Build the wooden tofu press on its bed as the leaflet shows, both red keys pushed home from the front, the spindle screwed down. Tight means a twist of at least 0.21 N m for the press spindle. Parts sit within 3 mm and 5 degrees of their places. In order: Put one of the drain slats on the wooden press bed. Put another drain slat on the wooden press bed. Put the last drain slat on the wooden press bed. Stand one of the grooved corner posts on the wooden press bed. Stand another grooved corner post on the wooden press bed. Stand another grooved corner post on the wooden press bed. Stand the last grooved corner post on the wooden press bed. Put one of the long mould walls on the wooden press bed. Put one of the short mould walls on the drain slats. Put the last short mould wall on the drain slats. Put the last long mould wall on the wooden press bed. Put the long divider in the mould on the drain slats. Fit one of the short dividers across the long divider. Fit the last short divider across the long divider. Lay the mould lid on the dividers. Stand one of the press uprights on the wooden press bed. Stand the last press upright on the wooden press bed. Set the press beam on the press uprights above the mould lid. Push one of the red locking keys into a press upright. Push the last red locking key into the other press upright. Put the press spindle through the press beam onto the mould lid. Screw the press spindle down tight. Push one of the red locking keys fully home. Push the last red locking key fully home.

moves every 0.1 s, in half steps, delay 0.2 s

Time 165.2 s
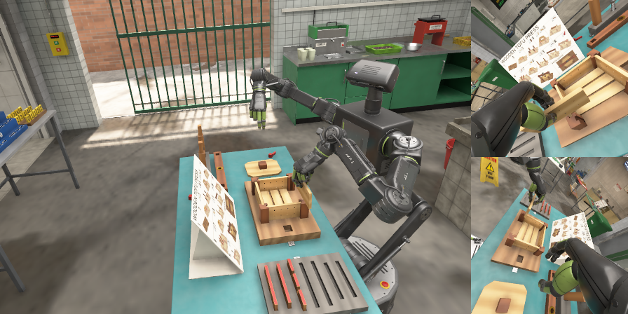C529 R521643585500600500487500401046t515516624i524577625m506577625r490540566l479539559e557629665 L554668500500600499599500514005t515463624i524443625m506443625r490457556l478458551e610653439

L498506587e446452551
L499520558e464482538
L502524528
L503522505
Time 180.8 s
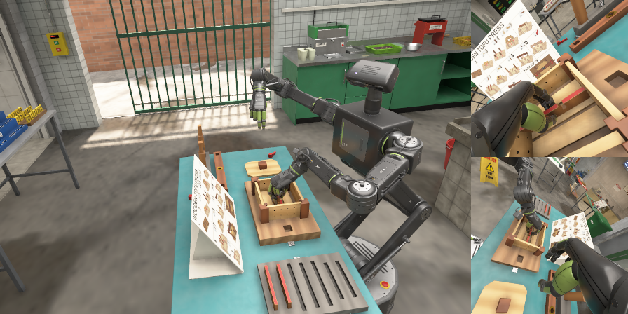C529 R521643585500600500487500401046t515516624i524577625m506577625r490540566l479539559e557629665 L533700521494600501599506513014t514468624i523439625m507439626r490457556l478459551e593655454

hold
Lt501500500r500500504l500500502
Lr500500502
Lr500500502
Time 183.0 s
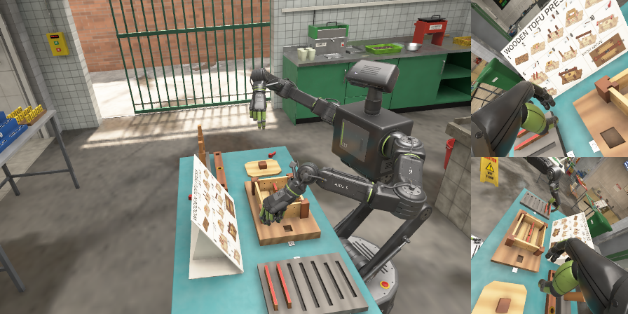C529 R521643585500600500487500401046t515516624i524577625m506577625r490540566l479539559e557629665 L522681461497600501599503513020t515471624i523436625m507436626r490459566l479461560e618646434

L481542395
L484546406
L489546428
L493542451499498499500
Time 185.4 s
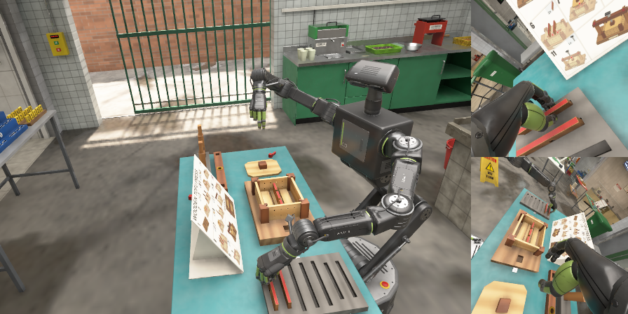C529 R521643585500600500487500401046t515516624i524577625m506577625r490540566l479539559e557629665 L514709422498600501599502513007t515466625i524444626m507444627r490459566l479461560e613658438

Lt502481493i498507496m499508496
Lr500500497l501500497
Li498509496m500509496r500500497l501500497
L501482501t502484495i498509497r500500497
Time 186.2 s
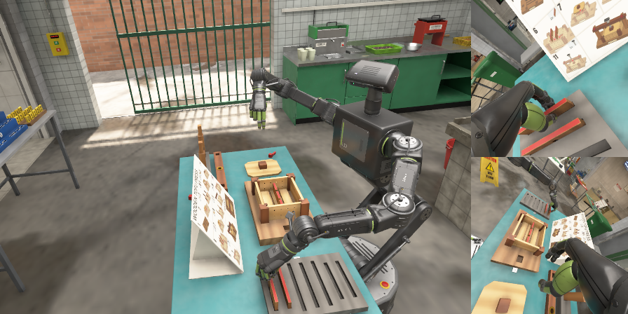C529 R521643585500600500487500401046t515516624i524577625m506577625r490540566l479539559e557629665 L514705423498600501599502513005t515464624i524444626m507444625r490460561l479461555e614656437

L532448606500554500500
L534460616501558499500e511488494
L534466618501558499500r499499499l500499499
L537468621501558499500
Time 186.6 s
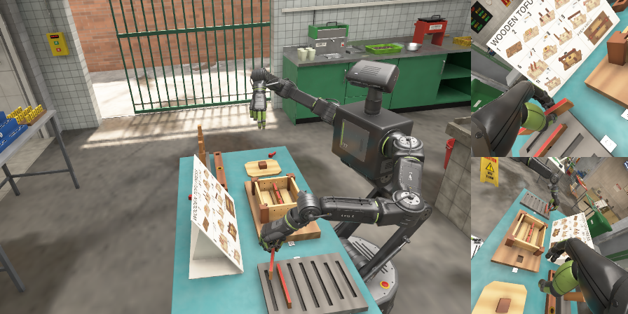C529 R521643585500600500487500401046t515516624i524577625m506577625r490540566l479539559e558629665 L520691442498600500597502477005t515464624i524444626m507444625r491459557l479460552e618653435

L537470624501560499500
L536470623501560499500r500499499l500499499
L536470623501560499500
L537470621501558499500e460492521
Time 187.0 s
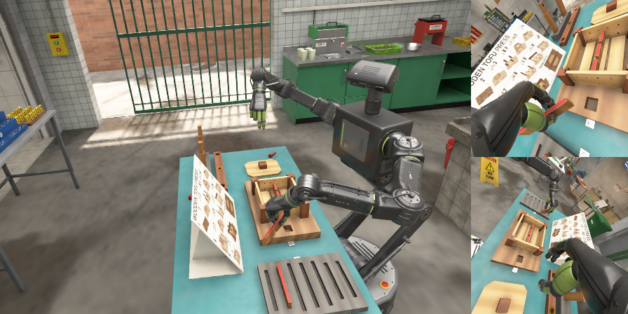C529 R521643585500600500487500401046t515516624i524577625m506577625r490540566l479539559e557629665 L528685468499600500578501438005t515464624i524444626m507444625r490458557l478459552e618651435

L537470624501558499500e452490527
L535470620500558500500e447490533
L534470616500556500500e446492537
L531480600501548499500e446492540
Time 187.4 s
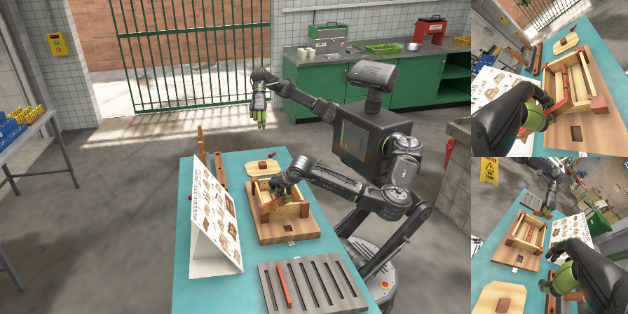C529 R521643585500600500487500401046t515516624i524577625m506577625r490540566l479539559e557629665 L535679494500600500545500411005t515464624i524444626m507444625r490458556l478458551e610650439

L526500574501536499500
L517514544500524500500
L509522516
L503520503
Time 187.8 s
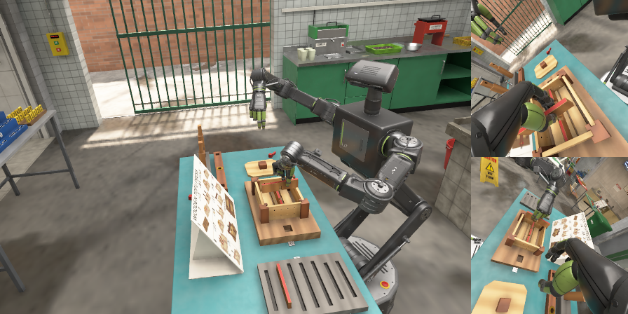C529 R521643585500600500487500401046t515516624i524577625m506577625r490540566l479539559e557629665 L541677513500600499514499401005t515464624i524444626m507444625r490458556l478458551e599649446

hold
hold
hold
hold
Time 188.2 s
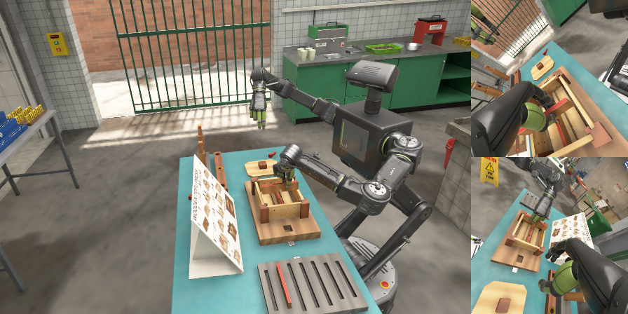C529 R521643585500600500487500401046t515516624i524577625m506577625r490540566l479539559e557629665 L541681514500600499512499401005t515464624i524444626m507444625r490458556l478458551e598651447

hold
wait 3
L504512498500502503500
L504524498499502504500
L504526498499500504500
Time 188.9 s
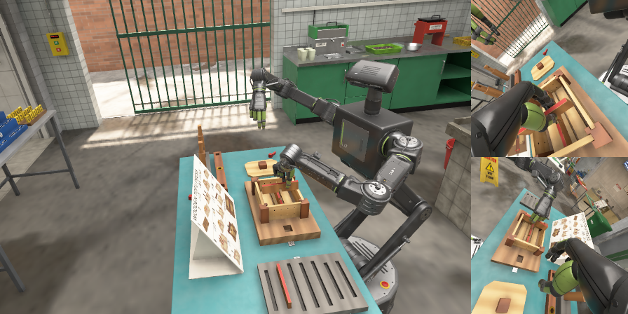C529 R521643585500600500487500401046t515516624i524577625m506577625r490540566l479539559e557629665 L541681515500600499512499401005t515464624i524444626m507444625r490458556l478458551e598651447

L501520499
L501512499
L501506499
hold
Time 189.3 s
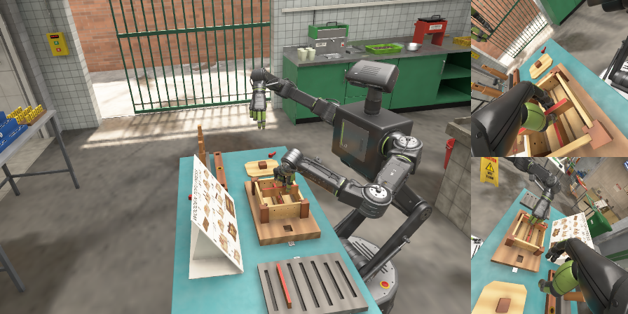C529 R521643585500600500487500401046t515516624i524577625m506577625r490540566l479539559e557629665 L541686514498600499511499401005t515464624i524444626m507444625r490458556l478458551e600654447

hold
hold
hold
L504498498
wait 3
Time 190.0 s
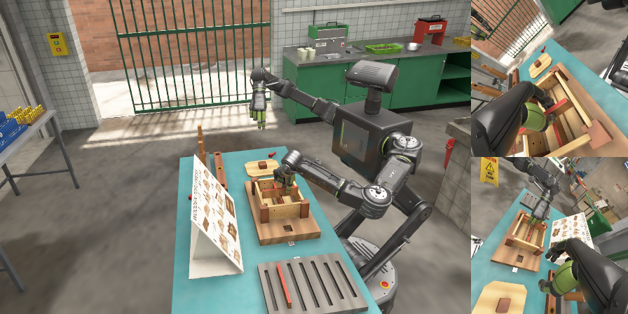C529 R521643585500600500487500401046t515516624i524577625m506577625r490540566l479539559e557629665 L541687514498600499511499401005t515464624i524444626m507444625r490458556l478458551e600655447

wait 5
L503516500
L503534500499500501500
L501540499
L501534499
L503524500
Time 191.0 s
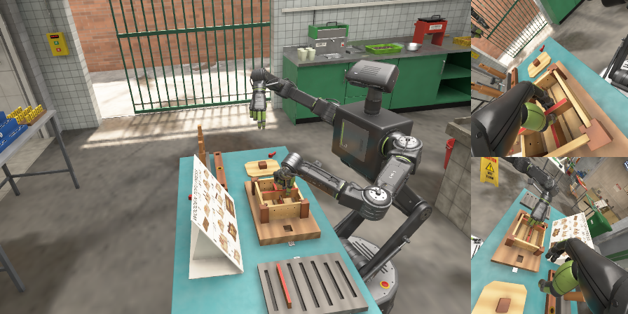C529 R521643585500600500487500401046t515516624i524577625m506577625r490540566l479539559e557629665 L541691514497600498511499401005t515464624i524444626m507444625r490458556l478458551e600657447

L503514500
hold
hold
hold
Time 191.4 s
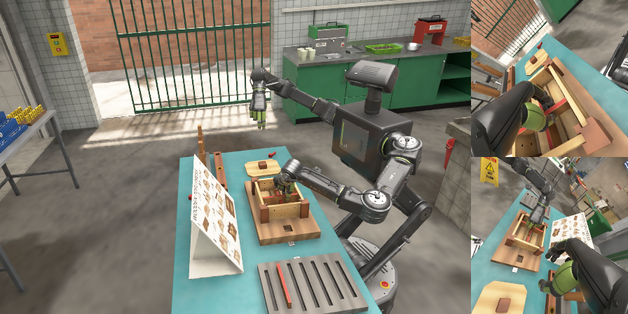C529 R521643585500600500487500401046t515516624i524577625m506577625r490540566l479539559e557629665 L541697514497600498511498401005t515464624i524444626m507444625r490458556l478458551e601660447

L503508500
L503518500
L503518500t502483494m498508497
L501510499500498500500t502487496i499507498m499506498
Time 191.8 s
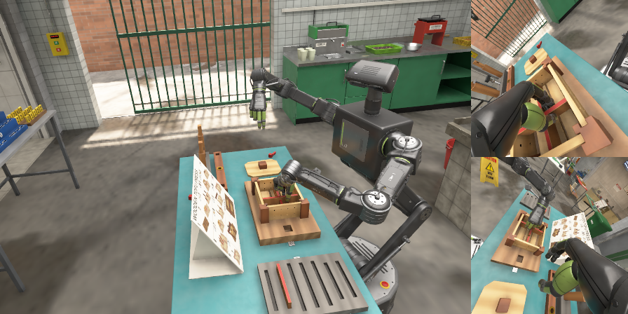C529 R521643585500600500487500401046t515516624i524577625m506577625r490540566l479539559e557629665 L541698514497600498511498401005t515464624i524444626m507444625r490458556l478458551e601660447

L501504499t501496499i500502499m500502499
Lt500501500i500499500m501499500
Lt500503500i500497500m501497500
Lt500505500i500495500m500495500
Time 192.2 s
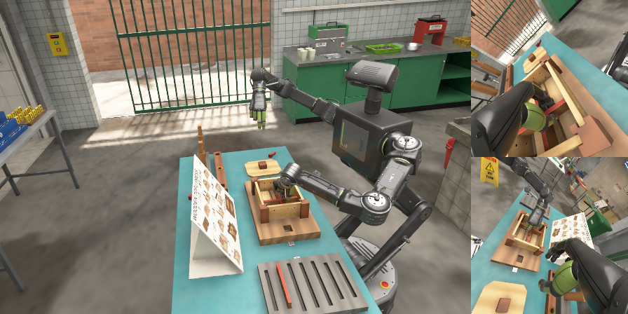C529 R521643585500600500487500401046t515516624i524577625m506577625r490540566l479539559e557629665 L541701514497600498512498401006t516465624i524444626m507444626r490458556l478458551e601662447

Lt500507500i500493500m500492499r500500503l500501504
Lt500503500m499494499r500501504l500501503
Li500497500m499497500r500502507l501502506
Lm499500500r500501504l500501503
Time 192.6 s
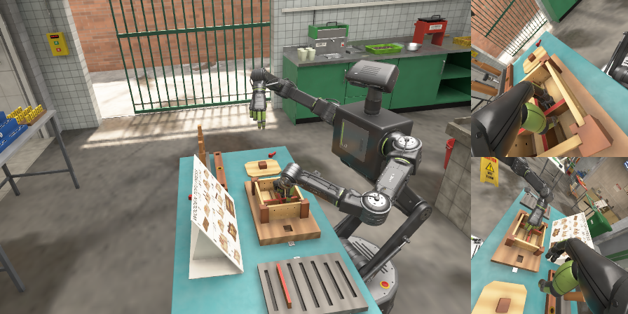C529 R521643585500600500487500401046t515516624i524577625m506577625r490540566l479539559e557629665 L541701514497600498512498401016t516470624i524439626m507439626r490458557l478459552e601662447

Lr500500504l500500503
Lr500500502l500500502
Lr500500502
Lr500500502
L504494498r500500502l501500501
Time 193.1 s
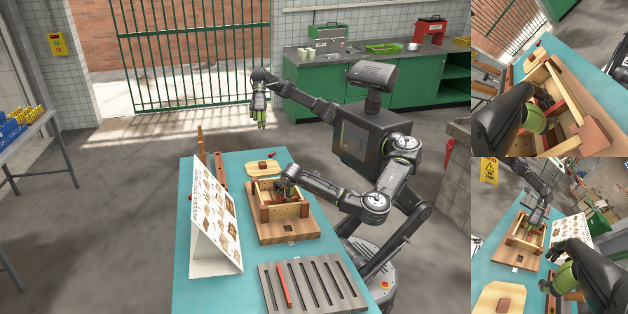C529 R521643585500600500487500401046t515516624i524577625m506577625r490540566l479539559e557629665 L541701514497600498512498401020t516471624i524436626m506436625r490459564l478460558e601662447

L503472500r500501501e497480497
L503448500
L501428499
L501420493500498500500
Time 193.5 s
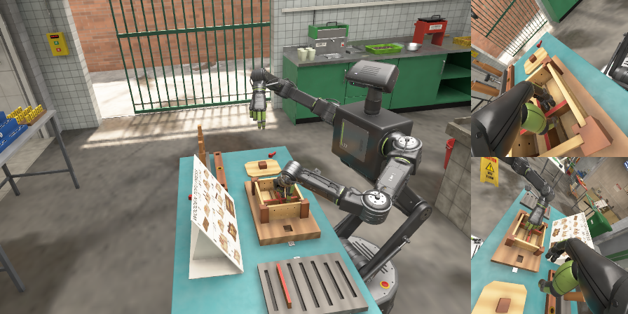C529 R521643585500600500487500401046t515516624i524577625m506577625r490540566l479539559e557629665 L541698514497600498512498401020t516471624i524436626m506436625r490459566l479461559e601660447

L496440462500484500500
L493466427500468500500
L490492397503456500500e556492458
L487506385503452500500e564498458
